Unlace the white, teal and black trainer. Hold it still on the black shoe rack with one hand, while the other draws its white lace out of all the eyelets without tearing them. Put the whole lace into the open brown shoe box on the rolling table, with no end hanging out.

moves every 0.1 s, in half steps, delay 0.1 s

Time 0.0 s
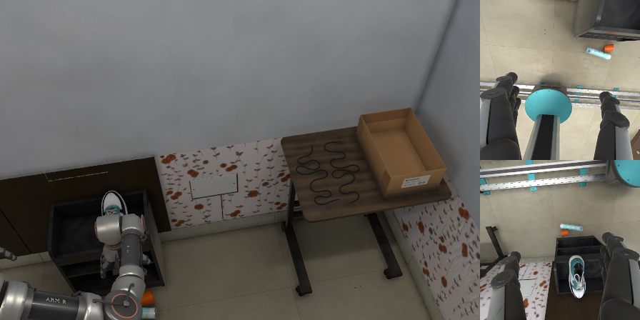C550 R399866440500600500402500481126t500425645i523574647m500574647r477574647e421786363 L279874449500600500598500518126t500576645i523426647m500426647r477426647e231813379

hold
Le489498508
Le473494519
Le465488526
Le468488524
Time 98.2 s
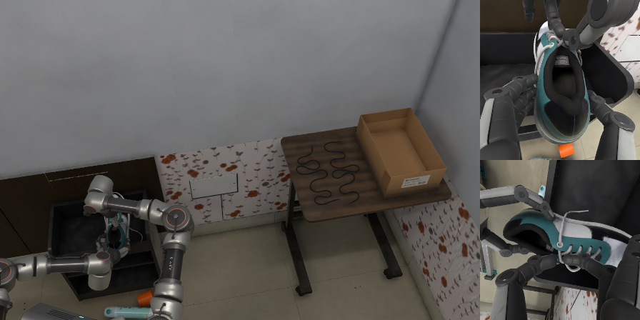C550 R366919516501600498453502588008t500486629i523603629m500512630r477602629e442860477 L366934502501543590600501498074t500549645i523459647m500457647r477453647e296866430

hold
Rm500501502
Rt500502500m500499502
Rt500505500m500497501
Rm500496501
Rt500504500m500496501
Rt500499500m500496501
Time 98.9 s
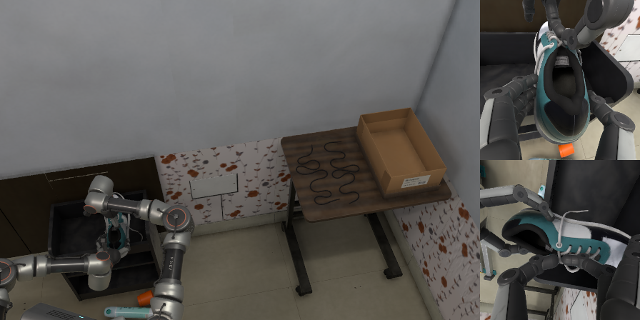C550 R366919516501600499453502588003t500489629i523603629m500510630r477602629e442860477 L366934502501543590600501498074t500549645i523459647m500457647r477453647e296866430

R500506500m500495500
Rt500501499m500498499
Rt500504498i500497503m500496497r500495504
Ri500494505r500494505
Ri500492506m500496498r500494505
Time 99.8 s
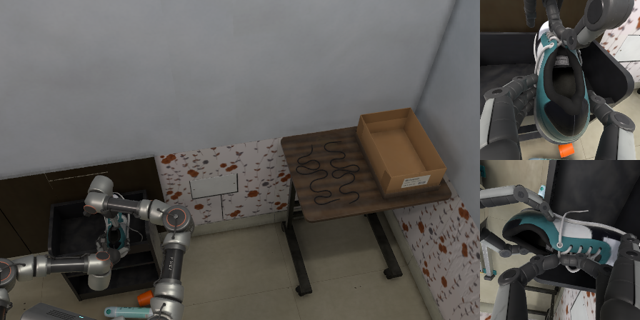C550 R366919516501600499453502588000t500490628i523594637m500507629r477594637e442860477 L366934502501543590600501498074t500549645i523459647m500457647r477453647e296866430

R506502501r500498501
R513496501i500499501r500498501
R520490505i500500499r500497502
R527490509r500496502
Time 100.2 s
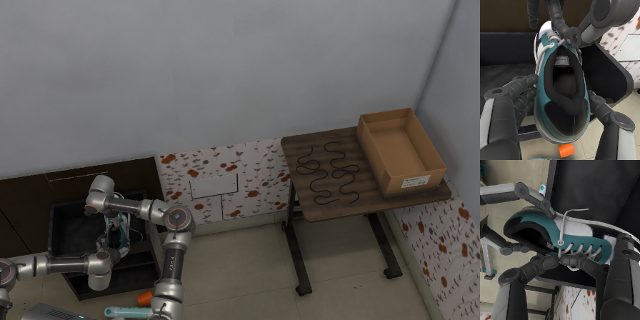C550 R368919516501600498453502588000t500490628i523591639m500508630r477589640e443860476 L366934502501543590600501498074t500549645i523459646m500457647r477453647e296866430

R530492512
R532492516r500498501
R534494517r500497501e521494496
R536496518r500497502e521494496
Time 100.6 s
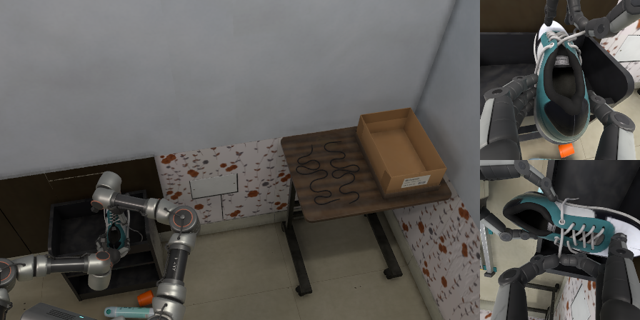C550 R376917519501600498453502588000t500490628i523586642m500507630r477585642e449859475 L366934502501543590600501498074t500549645i523459646m500457647r477453647e296866430

R534496517e521500496
R532496516e518500496
R524498514r500499500
R512498507
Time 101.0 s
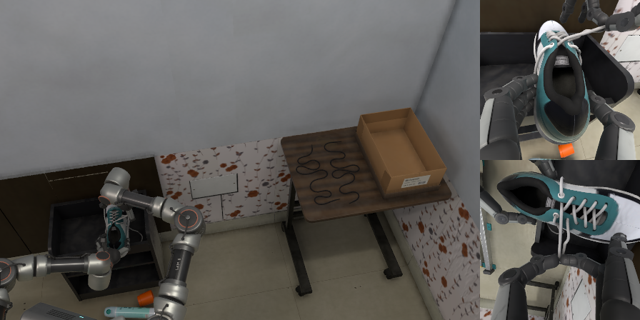C550 R383916523501600498453502588000t500490628i523586642m500507630r477582643e453859475 L366934502501543590600501498074t500549645i523459646m500457647r477453647e296866430

hold
hold
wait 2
Ri500505497
Rt500501499m500498499r500505497
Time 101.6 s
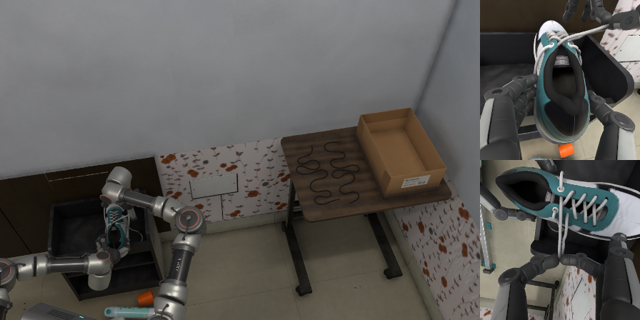C550 R383916523501600498453502588000t500490628i523586642m500507630r477582643e453859475 L366934502501543590600501498074t500549645i523459646m500457647r477453647e296866430

Rt500498500i500509494m500502500r500512493
Rt500497501i500513490m500504501r500518489
Rt500496501m500505501r500516489
Rr500510492
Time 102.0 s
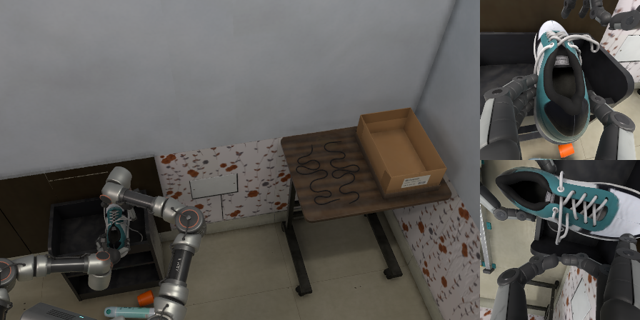C550 R383916523501600498453502588004t500488629i523596635m500510630r477595635e453859475 L366934502501543590600501498074t500549645i523459646m500457647r477453647e296866430

Rt500498500i500504496m500502500
hold
Ri500502498r500503497
hold
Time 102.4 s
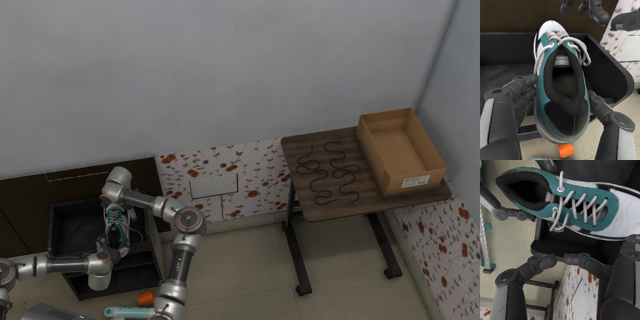C550 R383916523501600498453502588009t500486629i523599632m500512630r477599632e453859475 L366934502501543590600501498074t500549645i523459646m500457647r477453647e296866430

Ri500503498r500504496
Ri500504496
Ri500503497r500504496
R494492499500510500500i500502498r500504496
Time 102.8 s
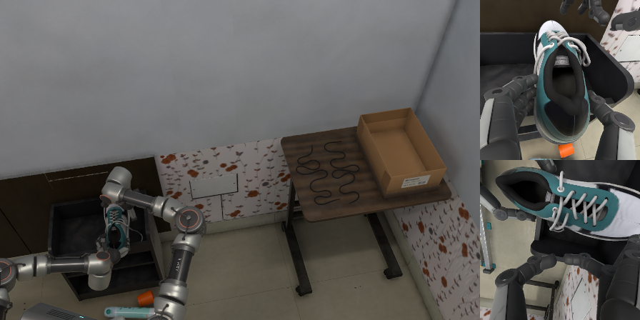C550 R383916523501600498453502588009t500486629i523601630m500512630r477600632e453859475 L366934502501543590600501498074t500549645i523459646m500457647r477453647e296866430

R487482495500522500500
R473484487500520500500
R458492481500512500500
R447502477
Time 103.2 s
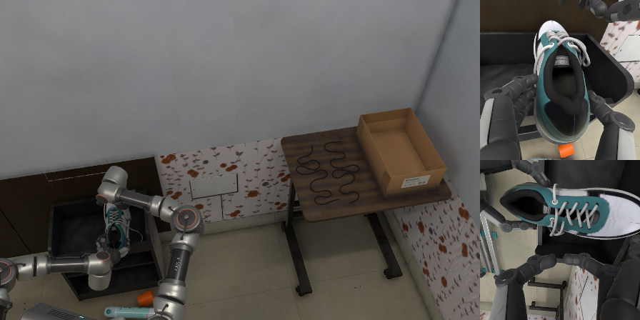C550 R379913521500600498464502593009t500486629i523603629m500512630r477600632e451858475 L366934502501543590600501498074t500548645i523459646m500457647r477453647e296866430

R440508473e460494505
R452512480
R472514489
R489518496
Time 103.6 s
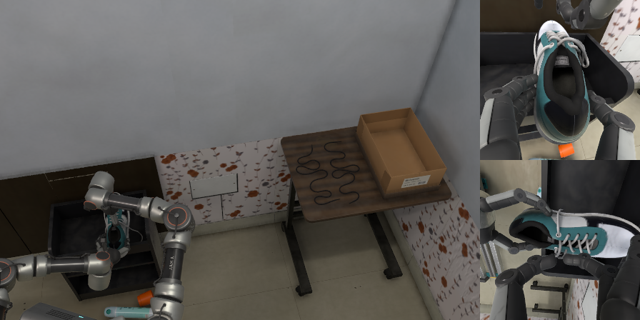C550 R368915516501600498465502594009t500486629i523603629m500512630r477600632e443857476 L366934502501543590600501498074t500548645i523459646m500457647r477453647e296866430

R497518498
R498520499
R500522500
R500514500
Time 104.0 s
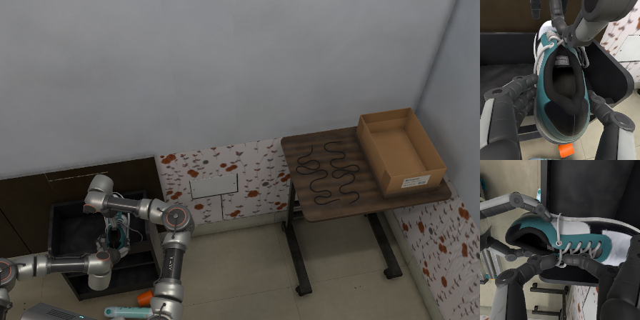C550 R367919516501600498465502594009t500486629i523603629m500512630r477600632e442859476 L366934502501543590600501498074t500549645i523459646m500457647r477453647e296866430

hold
Rm500500501
Rt500500501
hold
Rm500500502
Rt500504500m500496501r500503497
hold
Rt500504500m500496500
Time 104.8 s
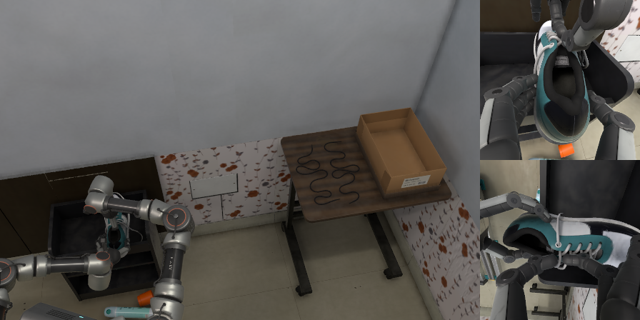C550 R367919516500600498465502594005t500488629i523603629m500510630r477599632e442860477 L366935502501543590600501498074t500548645i523459646m500457647r477453647e296866430

Rt500504501m500496501
Rm500496501
Rt500504500
Rt500500499m500495500
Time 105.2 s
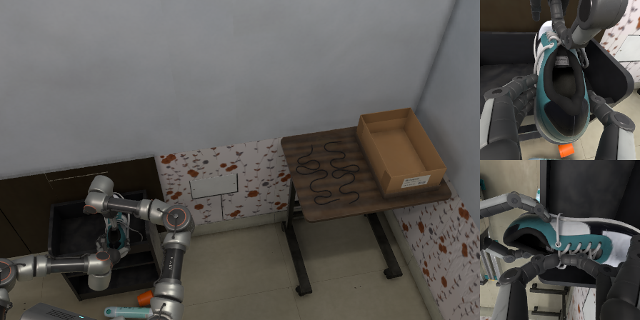C550 R367919516500600498465502594000t500490630i523603629m500508631r477599632e442859476 L366935502501543590600501498074t500548645i523459646m500457647r477453647e296866430

Rt500501499m500498499
Rt500503498i500497502m500495497r500502498
R501508498t500504498i500494505m500494497r500499501
Rt500504498i500494505r500496503
Ri500494505r500496503
Ri500494505r500496503
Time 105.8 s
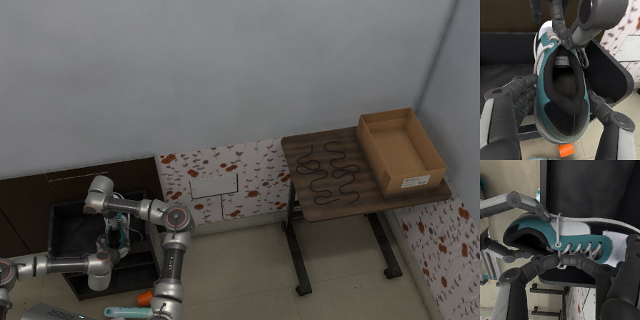C550 R367919516500600498465502594000t500490629i523598633m500508630r477597634e442859476 L366935502501543590600501498074t500548645i523459646m500457647r477453647e296866430

Ri500493505r500495504
Ri500493504r500495504
R504502500t500505497i500494504m500492496r500497502
R511496501t500508495i500493504m500488493r500499500
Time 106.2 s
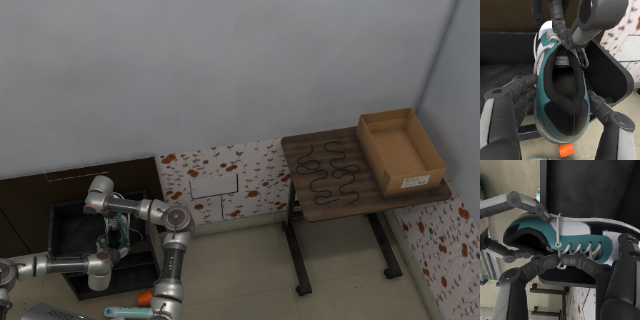C550 R367919516500600498465502594000t500490629i523591638m500508630r477592638e442860476 L366935502501543590600501498074t500548645i523459646m500457647r477453647e296866430

R519492504i500493504r500499500
R524488507i500493504m500488493r500497502
R532488509i500494503r500493504
R542488515i500495502
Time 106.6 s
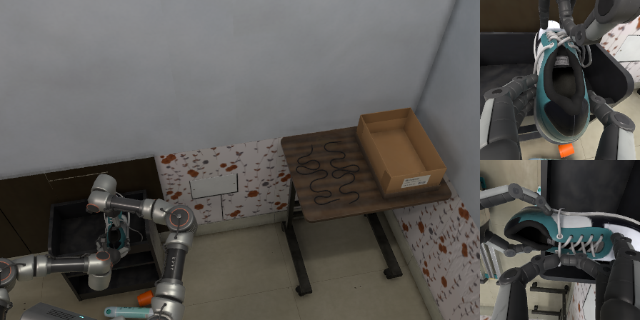C550 R370918516500600498465502594000t500491629i523583643m500508630r477589639e445859476 L366934502501543590600501498074t500549645i523459646m500457647r477453647e296866430

R551488520r500496502
R554490521r500497501e535492490
R555490520r500497501
R555488520r500496502
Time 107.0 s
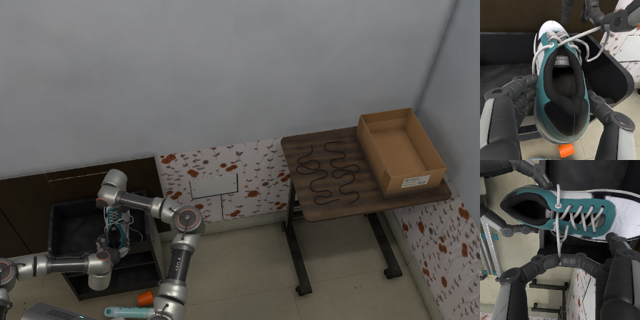C550 R382915521500600498465502594000t500491629i523578645m500507630r477582643e455858474 L366934502501543590600501498074t500549645i523459646m500457647r477453647e296866430

R554488521r500496502
R554488521
R549490519
R542492515
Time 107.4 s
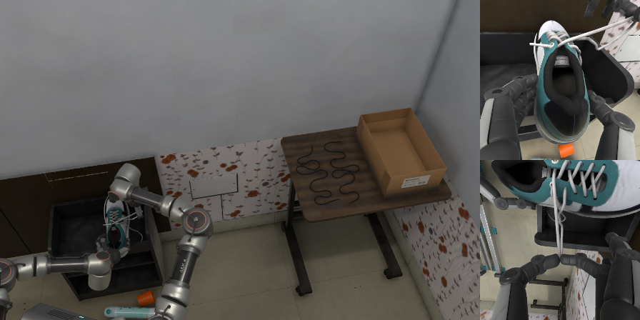C550 R393912525500600498465502594000t500491629i523578645m500507630r477578645e460858472 L366934502501543590600501498074t500549645i523459646m500457647r477453647e296866430

R528496511
R513498505
R502500501
hold
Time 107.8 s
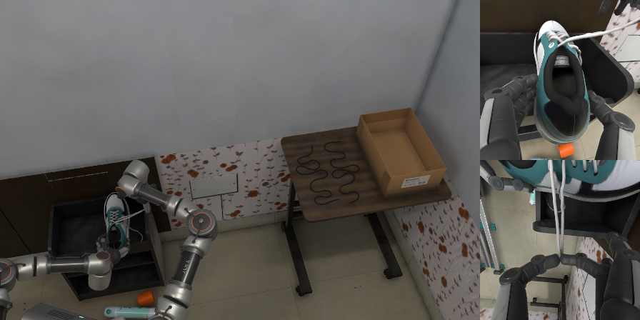C550 R400911527500600498465502594000t500491629i523578645m500507630r477578645e463859471 L366934502501543590600501498074t500549645i523459646m500457647r477453647e296866430

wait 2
Ri500501500r500501499
Rt500503497i500509495m500494496r500510495
Rt500498499i500518490m500501499r500520488
Rt500496500i500518489m500504500r500518488
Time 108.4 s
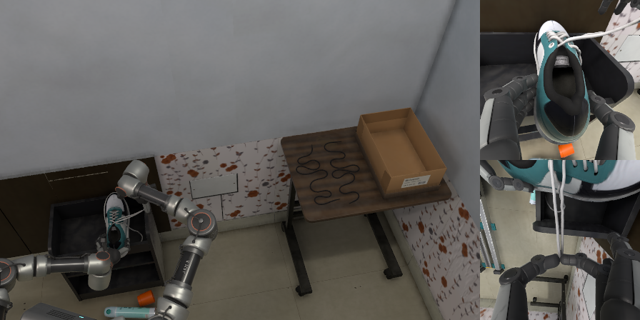C550 R399911527500600498465502594000t500490629i523582643m500507630r477583643e463858471 L366934502501543590600501498074t500549645i523459646m500457647r477453647e296866430

Rt500496500i500513491m500505500r500515489
Ri500510492r500509492
Rr500505496
Rr500503498
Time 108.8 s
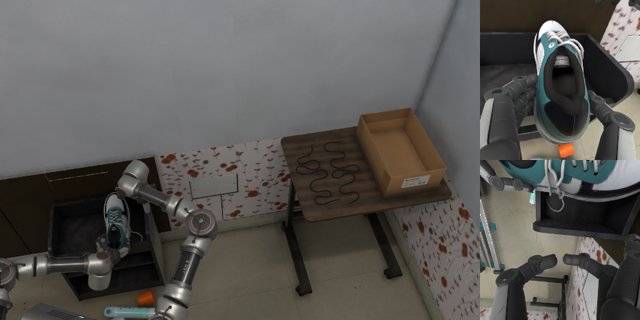C550 R399911527500600498465502594008t500487629i523600631m500512630r477600631e463858471 L366934502501543590600501498074t500549645i523459646m500457647r477453647e296866430

hold
hold
R494502499
R477502496498498499500
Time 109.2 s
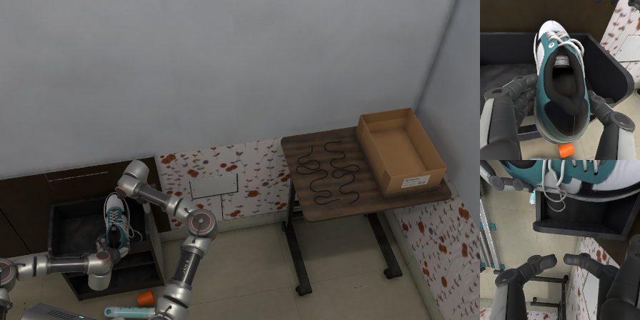C550 R399911527500600498465502594009t500486629i523602629m500513630r477603629e463858471 L366934502501543590600501498074t500548645i523459646m500457647r477453647e296866430

R454504492497496498500e462490511
R432508490497492498500
R417510488497490498500
R412512485494492499500
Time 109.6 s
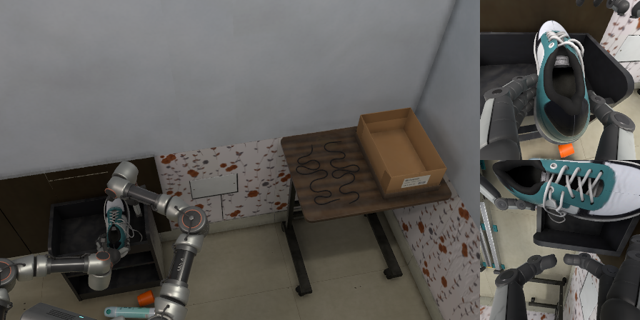C550 R388912525502600496461504592009t500486629i523602629m500513630r477603629e456857474 L366934502501543590600501498074t500549645i523459646m500457647r477453647e296866430

R420510487494492499500
R441506490497494498500
R463504493498496499500
R483502497m500499500
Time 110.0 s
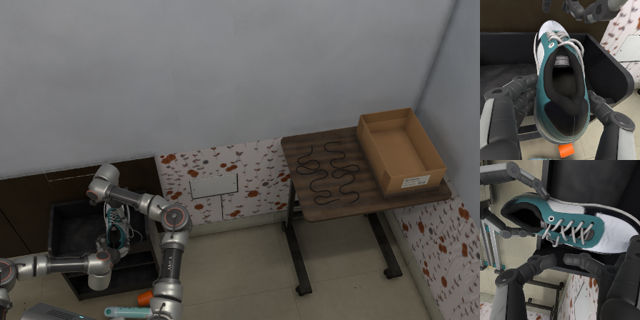C550 R372914522504600492456509590009t500486629i523602629m500513630r477603629e440859476 L366934502501543590600501498074t500549645i523459646m500457647r477453647e296866430

hold
hold
hold
hold
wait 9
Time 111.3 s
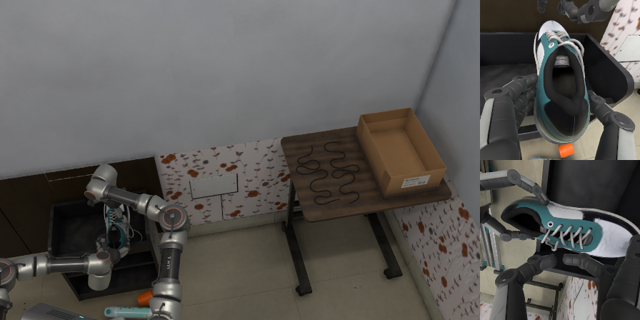C550 R371914522504600492456509589008t500486629i523602629m500512630r477603629e439859477 L366934502501543590600501498074t500549645i523459646m500457647r477453647e296866430

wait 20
R492504498500490500500e491492500
R482508495500480500500e487496499
R478512494500476500500
R482516495499478502500
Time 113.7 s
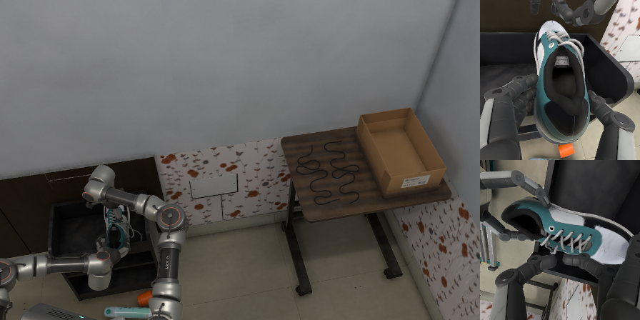C550 R369915521504600493447509585008t500486629i523602629m500512630r477603629e437858477 L366934502501543590600501498074t500549645i523459646m500457647r477453647e296866430

R490516497500486500500
R497514498
R498516499500500500500
R500518500
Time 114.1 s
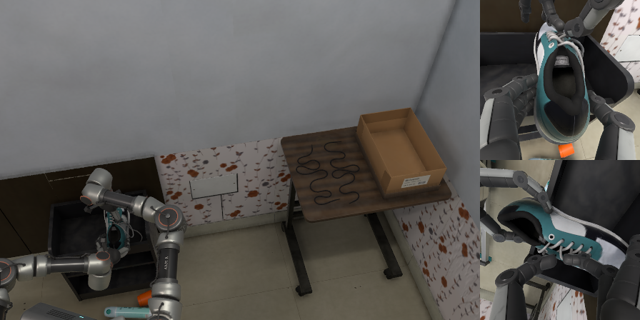C550 R367919521505600493440509580008t500486629i523602629m500512630r477603629e435860477 L366934502501543590600501498074t500549645i523459646m500457647r477453647e296866430

hold
R501506498
Rt500499502
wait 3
Rt500503502m500495500
hold
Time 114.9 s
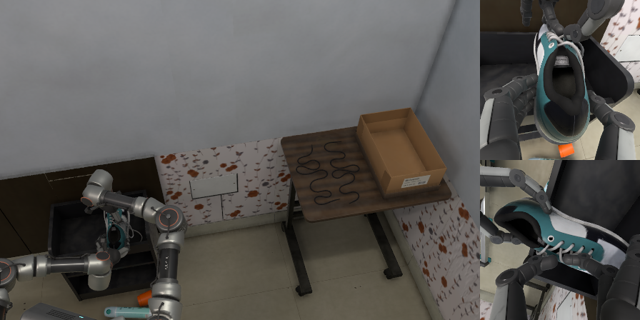C550 R367920520505600493440508580007t500487627i523602629m500512630r477603629e435861477 L366935502501543590600500498074t500548645i523459646m500457647r477453647e296866430

hold
Rt500503501m500495500
Rt500503501
Rt500503501m500495500
Rt500499500m500498499
R500508500t500502499i500497502m500494497r500498502
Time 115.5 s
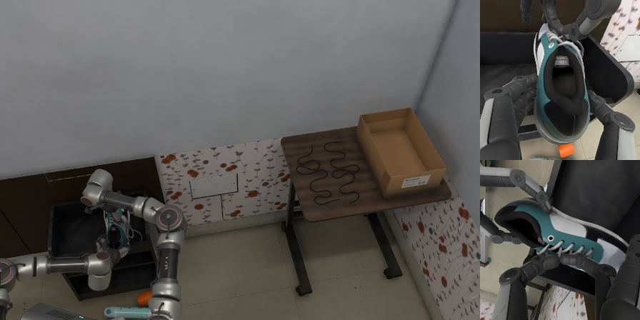C550 R367920520505600493440508580000t500491629i523602629m500508632r477603629e435861477 L366935502501543590600501498074t500548645i523459646m500457647r477453647e296866430

Rt500503498i500494505m500493496r500495505
Ri500494505r500492506
Ri500494505r500493506
Ri500494505r500494505
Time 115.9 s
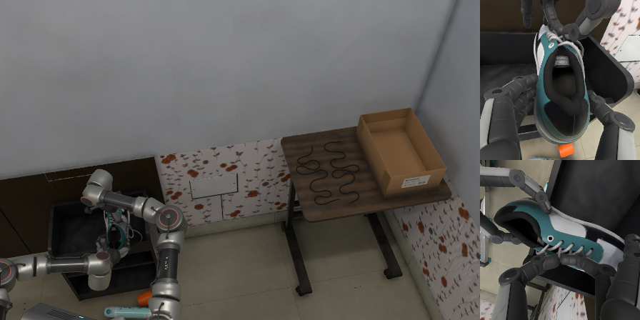C550 R366920521505600493440508580000t500490628i523597634m500507631r477598633e435861477 L366935502501543590600501498074t500548645i523459646m500457647r477453647e296866430

Ri500493505r500494505
Ri500493504
Ri500495503
R506504501i500495503
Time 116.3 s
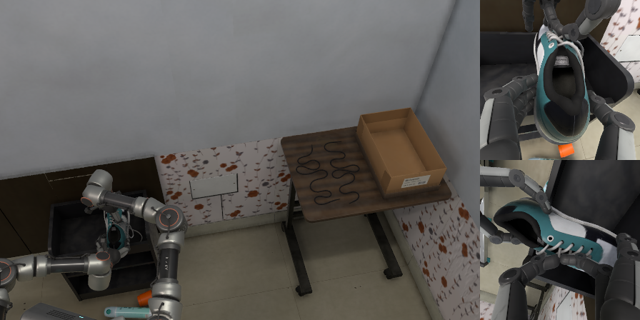C550 R366920521504600494440508580000t500490628i523589639m500507631r477596635e436861477 L366935502501543590600500498074t500548645i523459646m500457647r477453647e296866430

R511498504i500494503
R514496508
R515496511r500496503
R513500514
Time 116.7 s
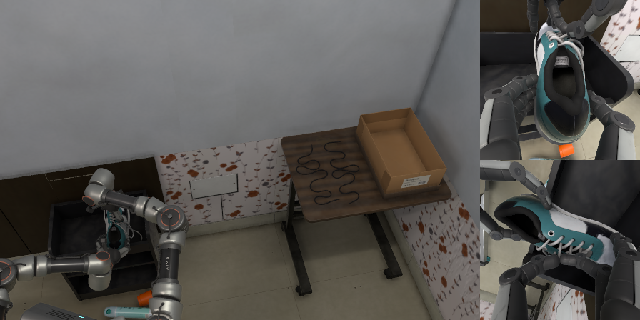C550 R368919522504600494440508580000t500490629i523583643m500507631r477594637e437861477 L366934502501543590600501498074t500548645i523459646m500457647r477453647e296866430

R512504516
R508506511
hold
hold
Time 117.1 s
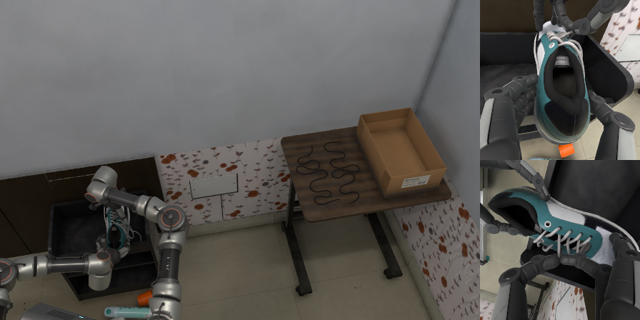C550 R370919524504600494440508580000t500490629i523582643m500507631r477593637e437861477 L366934502501543590600501498074t500548645i523459646m500457647r477453647e297866430

Li500512500m500514498
hold
Rt500502499i500503499m500495497
Rt500499499i500510494m500500498r500505496
Rt500497500i500513492m500504499r500506495
Rt500496500i500513491m500505499
Ri500511492r500506495
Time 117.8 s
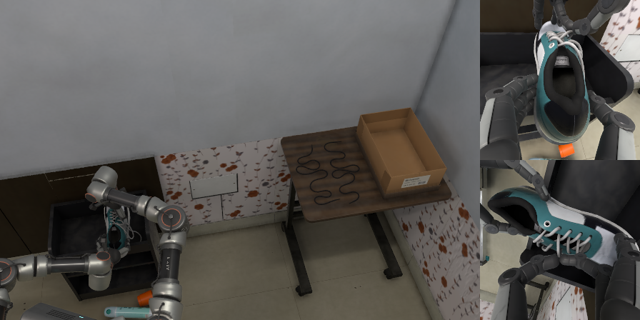C550 R371919524504600494440507580000t500490628i523590639m500507630r477595636e437861477 L366934502501543590600501498074t500548645i523459647m500457646r477453647e297866430

Ri500508493r500506495
Rr500506494
Rr500505495
Rr500505495
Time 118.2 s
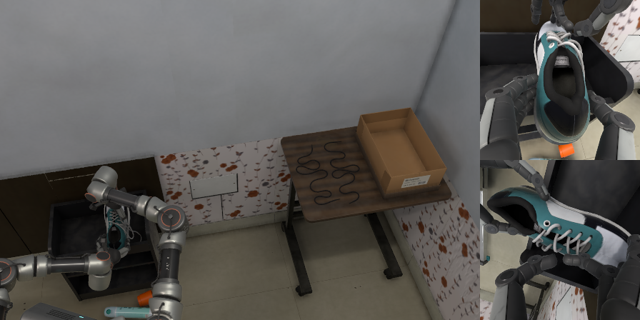C550 R371919524505600493440508580008t500487629i523601630m500512630r477599632e437861477 L366934502501543590600501498074t500548645i523459647m500457646r477453647e296866430

Ri500500501r500503497
Rr500504496
R497496496500508500500i500501500
R494488494500520500500r500504495
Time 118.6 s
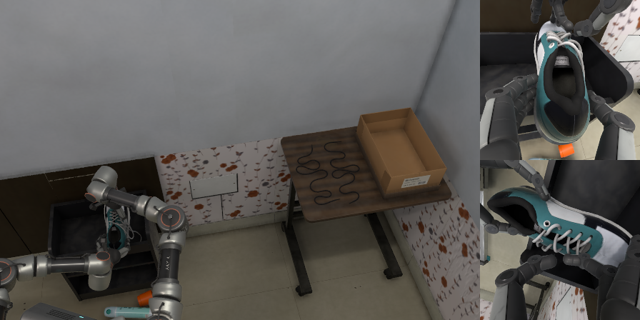C550 R371919524505600493441508580008t500486629i523603629m500512630r477599632e437861477 L366934502501543590600501498074t500548645i523459647m500457646r477453647e296866430

R493484492498528499500r500506494
R493482492498532499500r500503497
R490488490500526500500e499486497
R486500485500518500500
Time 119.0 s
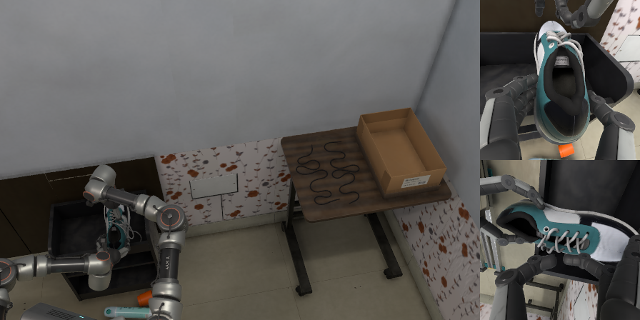C550 R369916522503600492459509591008t500486629i523602629m500512630r477599632e437860477 L366934502501543590600501498074t500548645i523459647m500457646r477453647e296866430

R487510486500510500500r500502498
R492516489500504500500
R498518495r500502498
R501520498
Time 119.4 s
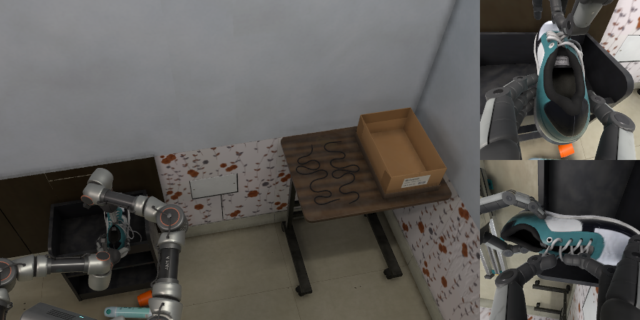C550 R367918519503600492465509593008t500486629i523602629m500512630r477597634e437860477 L366934502501543590600501498074t500548645i523459647m500457646r477453647e296866430

R500516500r500502498
Rr500503497
Rt500500501r500505496
hold
Rm500499500r500507493
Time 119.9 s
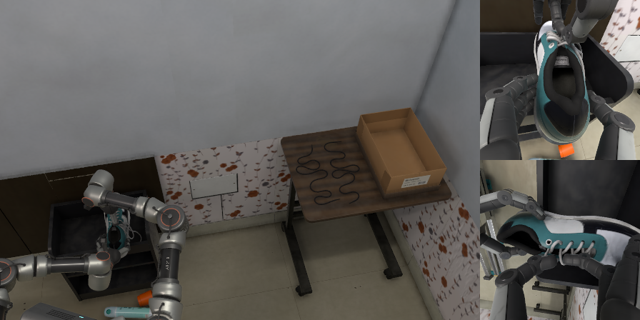C550 R367920519503600492465508593008t500487628i523602629m500512630r477597634e437860477 L366934502501543590600501498074t500548645i523459647m500457646r477453647e296866430

Rt500504501m500495500r500504496
hold
Rm500495500r500502498
Rt500503501m500495500
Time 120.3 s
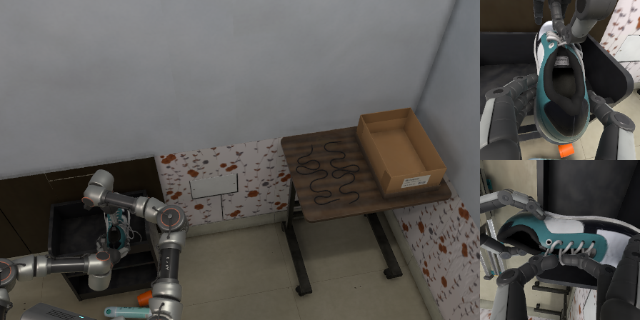C550 R367920519503600492465508593003t500489628i523602629m500509630r477600632e437860477 L366935502501543590600501498074t500548645i523459647m500457646r477453647e296866430

Rt500503501m500495500
hold
Rt500501499i500499500m500497498
Rt500503498i500497503m500493496r500499500
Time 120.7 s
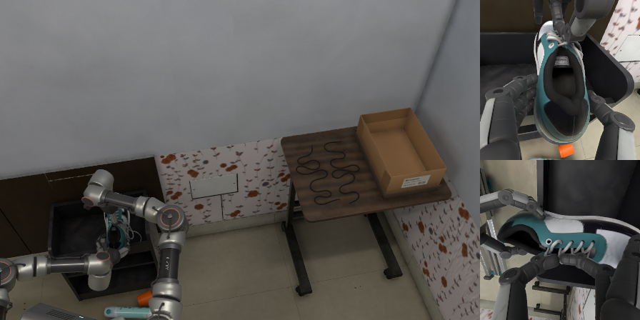C550 R367919519503600492465508593000t500490629i523602629m500508632r477599632e437860477 L366934502501543591600501498074t500548645i523459647m500456646r477453647e296866430

Ri500494505r500497503
Ri500494505r500495504
Ri500494504r500496503
Ri500495504r500495503
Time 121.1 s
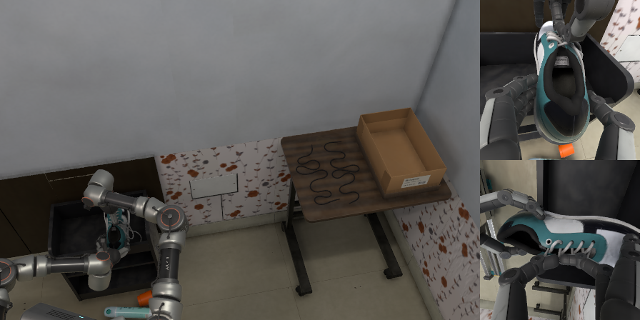C550 R367920519503600492465508593000t500490628i523596635m500508631r477596635e437860477 L366934502501543591600501498074t500548645i523459647m500456646r477452647e296866430

Ri500496503r500496503
R503506499i500495503r500494504
R508500502i500498501r500493504
R514496503r500494504
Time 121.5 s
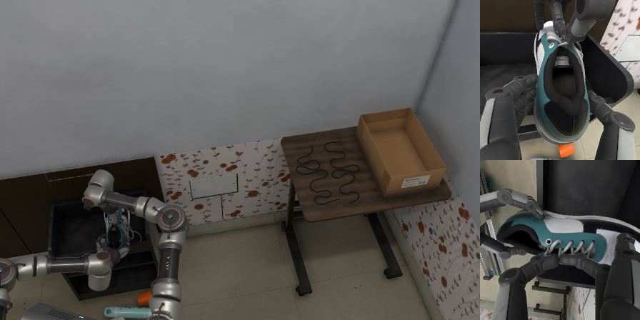C550 R367920519503600493465508593000t500490629i523590639m500507631r477594636e437860477 L366934502501543590600501498074t500548645i523459647m500456646r477452647e296866430

R517494507i500497501r500493504
R517492510i500496502r500493504
R515496513i500495503
R514500515i500495503r500496502
